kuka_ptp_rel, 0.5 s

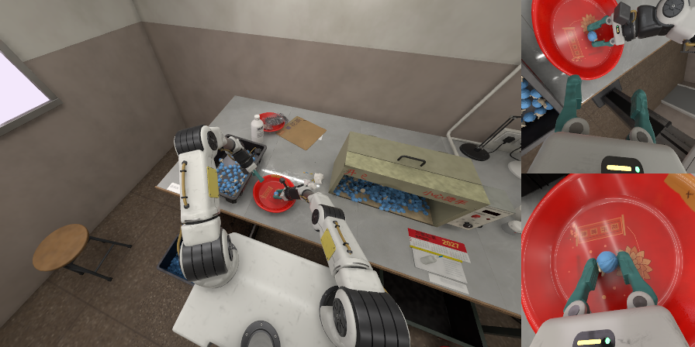R joints -15 106 12 33 55 37 66, 542 114 772, 12 68 -72, 98 -17 0, 26. L joints 32 55 18 89 20 52 -71, 490 217 973, -2 -55 -84, -59 -67 45, 72. Torso joints 782. Camera 14 27 1676, 57 21 -80, 34 -94 0

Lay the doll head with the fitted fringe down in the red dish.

R: PTP_REL {A1 0.17, A2 -0.47, A3 0.17, A4 0.83, A5 0.09, A6 -0.26, A7 -0.40}
R: GRIP(42.1)
L: PTP_REL {A1 0.04, A2 -0.02, A3 0.01, A4 0.05, A5 0.01, A6 -0.02, A7 -0.04}
